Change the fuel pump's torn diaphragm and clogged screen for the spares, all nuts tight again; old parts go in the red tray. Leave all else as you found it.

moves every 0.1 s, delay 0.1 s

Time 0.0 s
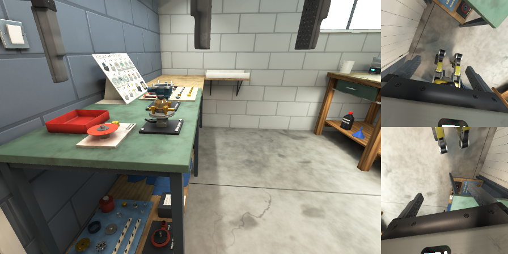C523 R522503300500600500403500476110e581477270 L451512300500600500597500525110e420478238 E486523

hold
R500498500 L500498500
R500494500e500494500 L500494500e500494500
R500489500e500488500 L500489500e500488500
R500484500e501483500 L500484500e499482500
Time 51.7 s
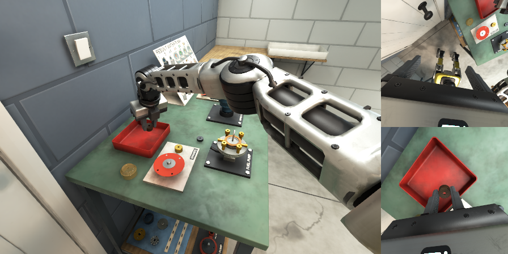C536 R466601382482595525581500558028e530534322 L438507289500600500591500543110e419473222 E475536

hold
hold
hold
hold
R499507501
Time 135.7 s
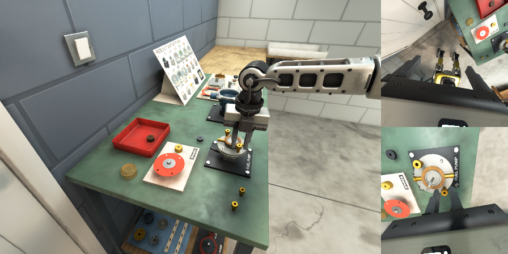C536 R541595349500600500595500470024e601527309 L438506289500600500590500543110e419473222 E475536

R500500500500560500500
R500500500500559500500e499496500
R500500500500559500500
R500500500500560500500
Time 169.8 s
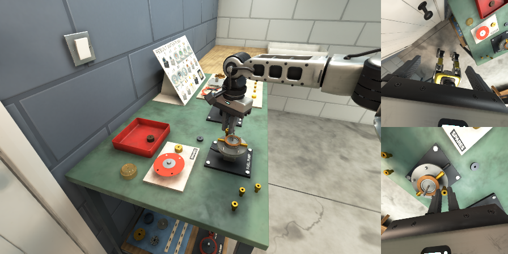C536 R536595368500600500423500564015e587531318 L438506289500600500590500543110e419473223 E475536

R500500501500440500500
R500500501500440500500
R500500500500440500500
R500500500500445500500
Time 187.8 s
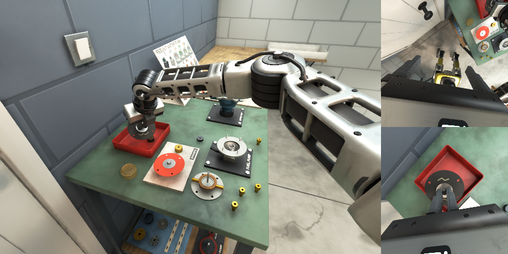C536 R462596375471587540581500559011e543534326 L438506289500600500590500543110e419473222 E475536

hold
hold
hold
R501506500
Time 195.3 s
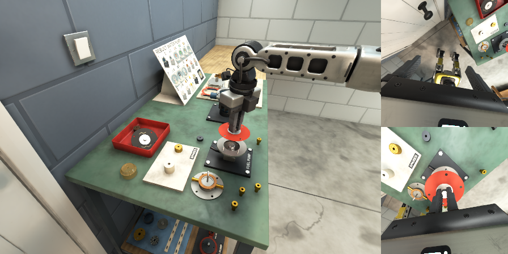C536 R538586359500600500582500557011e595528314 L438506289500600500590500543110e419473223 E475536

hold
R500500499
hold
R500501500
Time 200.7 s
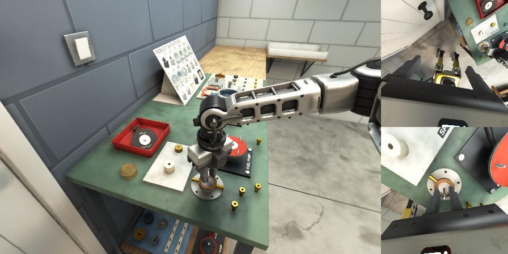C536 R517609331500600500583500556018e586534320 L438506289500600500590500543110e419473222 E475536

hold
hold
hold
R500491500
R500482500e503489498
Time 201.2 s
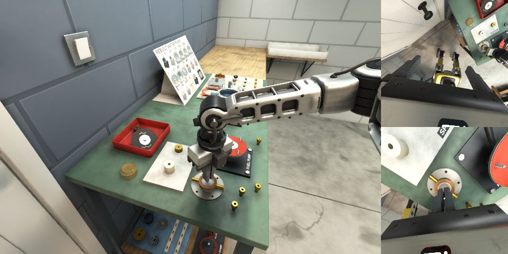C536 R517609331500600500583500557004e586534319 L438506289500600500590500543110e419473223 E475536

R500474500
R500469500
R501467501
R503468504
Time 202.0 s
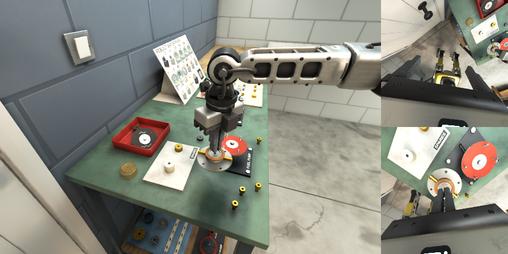C536 R522584338500600500582500557004e590525316 L438506289500600500591500543110e419473223 E475536

R530499538500501500500e509501495
R528500537e507500496
R524501531e504502498
R519503524e502502499
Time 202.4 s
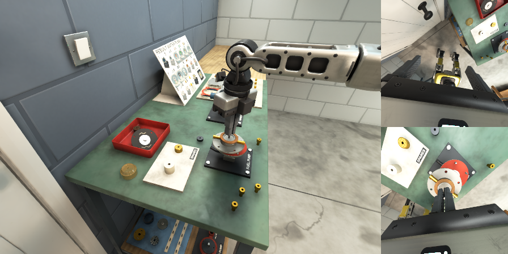C536 R535584354500600500583500556004e595527314 L438506289500600500591500543110e419473222 E475536

R511505514
R504508505
R500506500
hold
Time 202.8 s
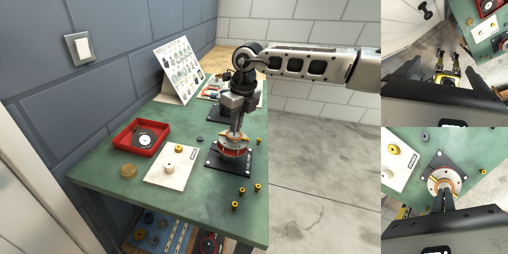C536 R539587359500600500583500556004e595528314 L438507289500600500590500543110e419473222 E475536

hold
R500503500500499500500
R500507499
R500508499
R500507500
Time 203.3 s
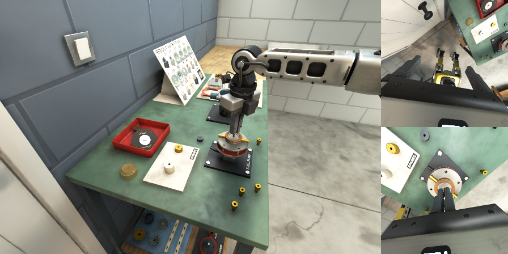C536 R539589359500600500582500557004e595529314 L438506289500600500590500543110e419473222 E475536

R500508500
R500509500
hold
R500501500
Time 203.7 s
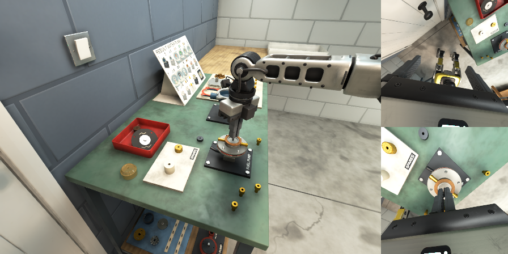C536 R539593359500600500582500557004e595530314 L438506289500600500590500543110e419473222 E475536

hold
hold
R500501500500500500518
hold
hold
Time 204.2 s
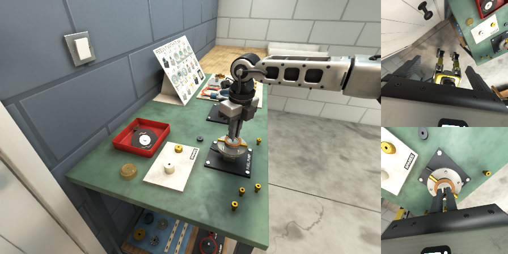C536 R539593359500600500583500557022e595530314 L438506289500600500590500543110e419473223 E475536

hold
R500495500
R500486500
R500477498500498500500
R499472495500495500500
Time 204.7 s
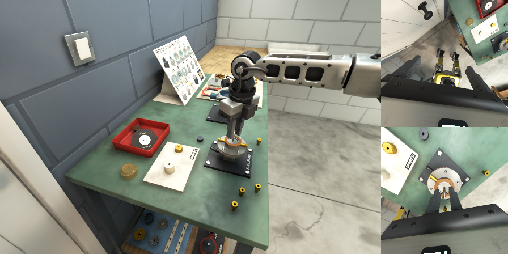C536 R539591359500600500582500557022e595529314 L438506289500600500590500543110e419473222 E475536

R498477484500484500500
R496489465500467500500
R494498452500455500500
R494500447500450500500e516500487
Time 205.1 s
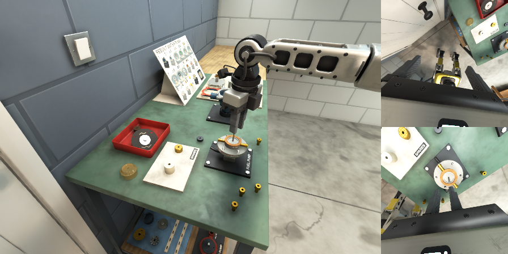C536 R538582351500600500565500576022e598528311 L438507289500600500590500543110e419473222 E475536

R494501447499448500503
R493500446499448500500
R494506449499451500500
R494515454500456500500
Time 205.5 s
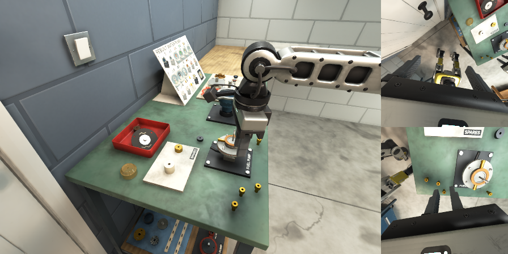C536 R536582331500600500504500600025e604528307 L438506289500600500590500543110e419473223 E475536

R495526465500467500500
R498536480499481500500
R499539491499492500500e498508503
R500536497
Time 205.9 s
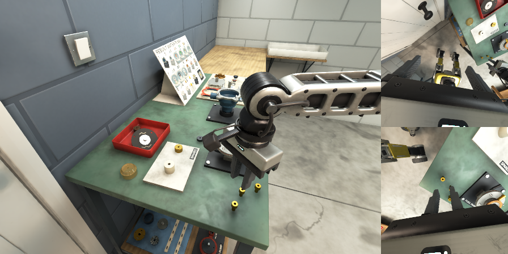C536 R533592313500600500447500585025e605532306 L438506289500600500591500543110e419473223 E475536

R500528500500499500500
R500520500
R500511500
R500504500
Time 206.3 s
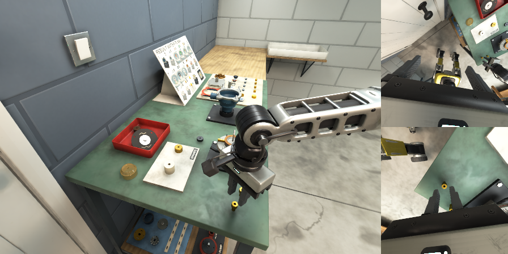C536 R533605312500600500445500583025e604535308 L438507289500600500590500543110e419473222 E475536

hold
hold
R500504500
R500509500
R500512500
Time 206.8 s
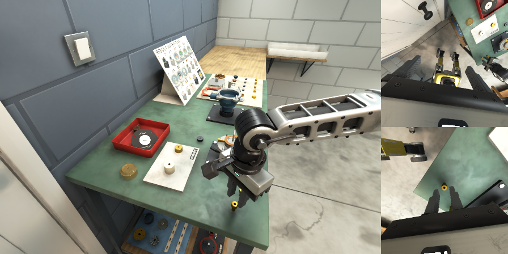C536 R533606312500600500445500584025e604535308 L438507289500600500590500543110e419473222 E475536

R500512500
R500510500
R500508500
hold
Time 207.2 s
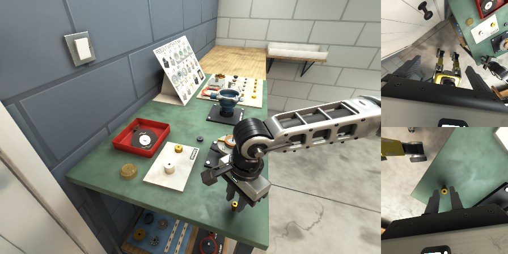C536 R533611312500600500445500584025e603537309 L438507289500600500590500543110e419473222 E475536

R500501500
R500500500
R500500500500500500484
hold
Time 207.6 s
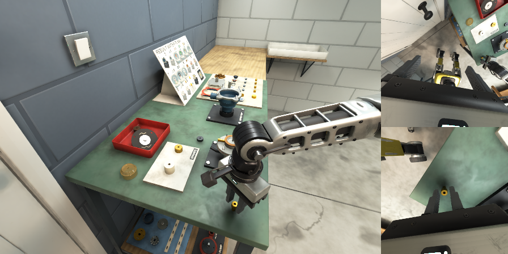C536 R533612312500600500445500584025e602537309 L438507289500600500590500543110e419473222 E475536

hold
hold
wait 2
R500491500
R500480500
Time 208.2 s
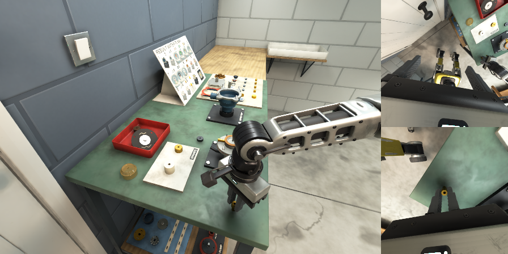C536 R533612312500600500445500584015e602537309 L438507289500600500590500543110e419473222 E475536

R500472500
R500469500
R500467500
R500467500e503489497
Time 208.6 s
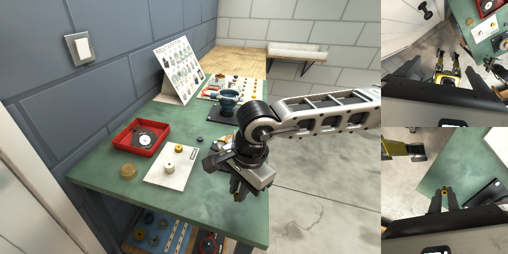C536 R533600312500600500445500584015e604535307 L438507289500600500590500543110e419473222 E475536

R500467500e503486497
R501467501500499500500
R502467507500495500500
R504468516500488500500
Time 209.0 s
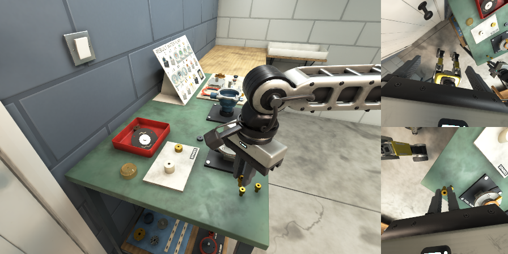C536 R534585313500600500444499583015e605529305 L438506289500600500590500543110e419473223 E475536

R507477530499477500500
R511487543500468499500
R513496550500462499500
R514499553501459500500
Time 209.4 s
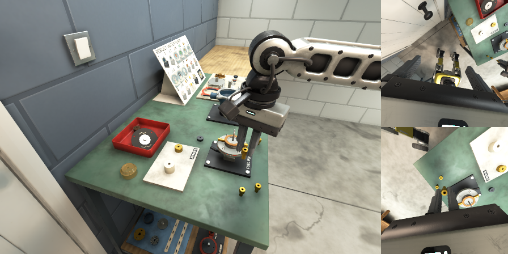C536 R536576324500600499421500562015e606528305 L438506289500600500591500543110e419473223 E475536

R514500554501458500500
R514501554501458500500e490498509
R514502553501459500500e487497511
R513504550501461500500e485498512
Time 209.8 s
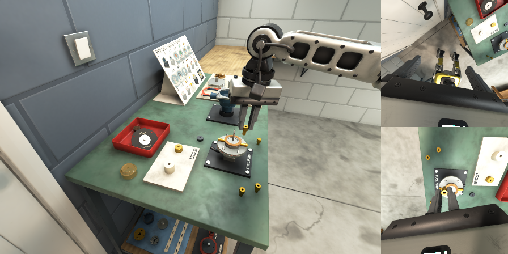C536 R543576350499600499400499498015e602528308 L438506289500600500591500543110e419473222 E475536

R510514537501470499500e487500510
R506524524501481499500e491504507
R503527512501491500500
R501526504
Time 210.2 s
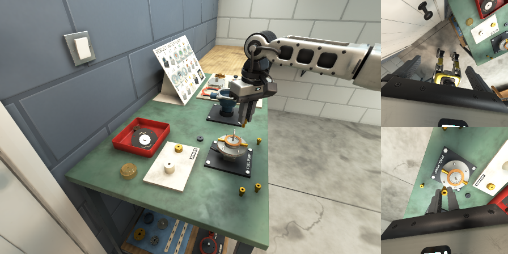C536 R547583364500600499408500460015e597528312 L438506289500600500590500543110e419473222 E475536

R500521500
R500515499
R500508500
hold
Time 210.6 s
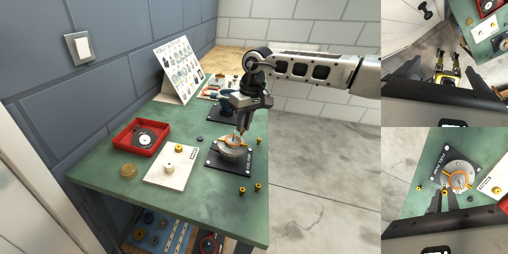C536 R547591365500600500408500460015e597531313 L438506289500600500591500543110e419473223 E475536

hold
hold
R499503500
R499506500
R500508500
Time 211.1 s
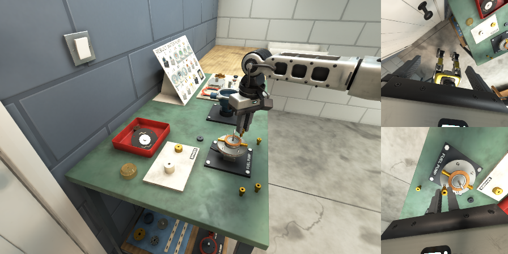C536 R547592365500600500408500460015e597531313 L438506289500600500591500543110e419473223 E475536

R500507500
R501505499
hold
R500501500
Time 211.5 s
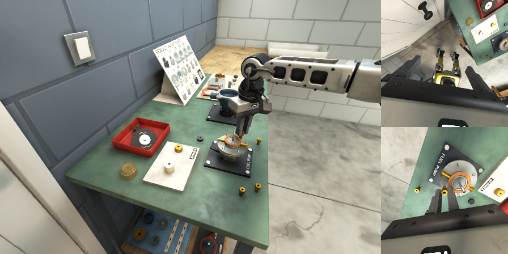C536 R547594365499600500408500460015e597532313 L438506289500600500591500543110e419473223 E475536

hold
R500501500500504500500
R500501500500524500500
R500501500500545500500
R500501500500556500500
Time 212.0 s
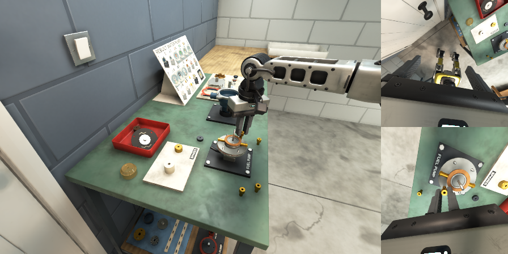C536 R547594365500600500402500483015e597532313 L438506289500600500591500543110e419473223 E475536

R500501500500558500500e499499501
R500501500500558500500
R500501500500558500500
R500501500499558500500e499497500
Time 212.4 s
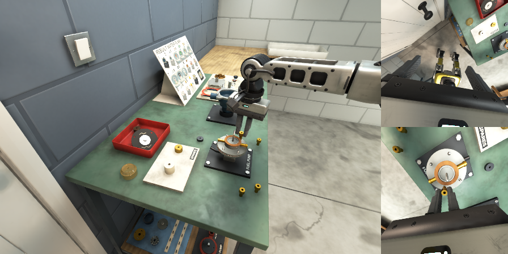C536 R547595365500600500423500563015e597533313 L438507289500600500590500543110e419473223 E475536

R500501500499558500500
R500501500500558500500
R500501500500558500500
R500501500500558500500
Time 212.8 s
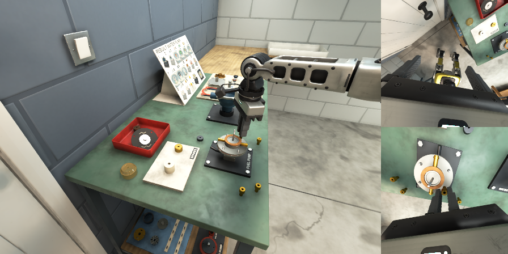C536 R547594365500600500487500599015e597531313 L438506289500600500590500543110e419473223 E475536

R500501500500557500500
R501501500500557500500e500498500
R501501500500558500500
R500501500500558500500
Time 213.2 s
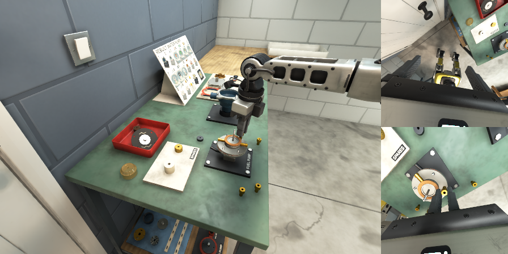C536 R547595365500600500574500567015e597532313 L438506289500600500591500542110e419473223 E475536

R500501500500558500500
R500501500500558500500e499496500
R500501500500558500500
R500501500500558500500
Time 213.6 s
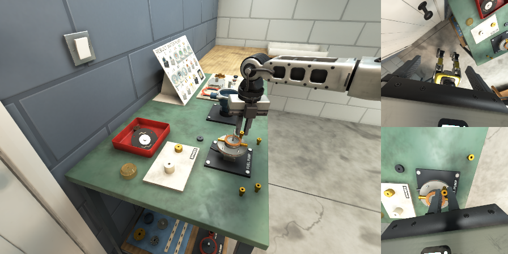C536 R547594365500600500600500497015e596531313 L438506289500600500590500543110e419473223 E475536

R500501500500558500500
R500501500500558500500
R500501500500558500500
R500501500500558501500
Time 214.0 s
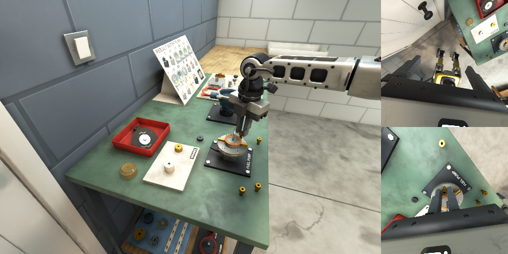C536 R547594365500600500554500416015e596531313 L438506289500600500591500543110e419473223 E475536

R500501500500558501500e500497500
R500501500500558500500
R500501501500554500500
R500501501500533500500
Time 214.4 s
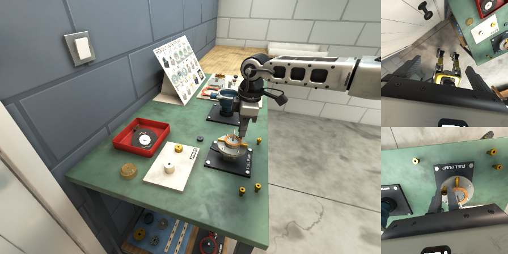C536 R547595365500600500471500404015e596530313 L438506289500600500591500543110e419473223 E475536

R500501501500512500500
hold
hold
R500501501500475500510
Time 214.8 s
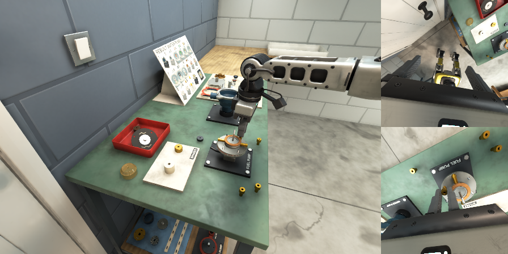C536 R547595365500600500453500412015e596531313 L438506289500600500590500543110e419473223 E475536

R500501501500450500509
R500501500500440500500e501499499
R500500500500440500500
R500499500500440500500
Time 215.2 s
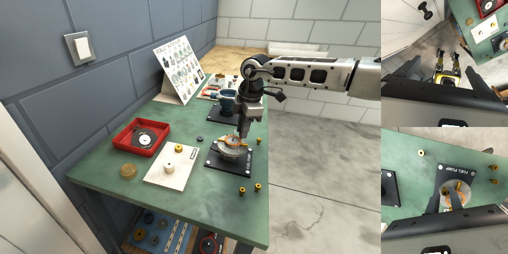C536 R547595365500600500520500402024e596531313 L438506289500600500591500543110e419473222 E475536

R500500500500440500500
R500500500500440500500
R500500500500441500500e500499500
R500500500501441500500
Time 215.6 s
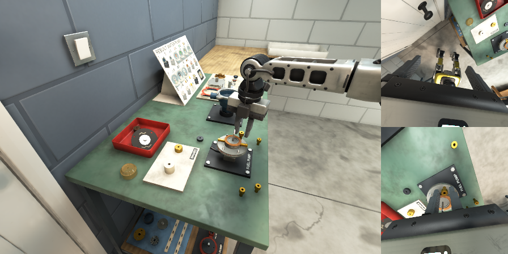C536 R547595365500600500589500454024e596532313 L438506289500600500591500543110e419473222 E475536

R500500500501440500500
R500500500500440500500
R500499500499441500500
R500500500500441500500e499497500
